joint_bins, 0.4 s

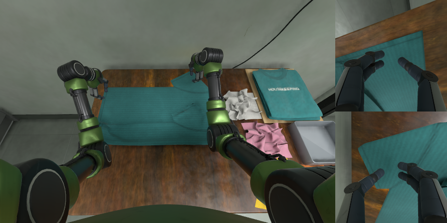R joints -3 30 83 16 -69 160, 718 -150 68, 10 4 -99, -91 -40 -11, 28, tips 0 -23 145, 12 22 147, -12 22 147. L joints 19 20 101 25 -89 145, 597 348 69, -1 0 -100, 92 -38 -1, 28, tips 0 23 146, 12 -22 147, -12 -22 147. Torso joints 499. Base. Head 0 60. Camera 101 1 738, 50 0 -87, 0 -100 0

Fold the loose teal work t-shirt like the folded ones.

128 156 74 126 142 123 57 128 128 128 128 128 128 128 128 128 124 143 98 126 141 126 57 128 128 128 128 128 128 128 128 128 128 128 128 128 128 128
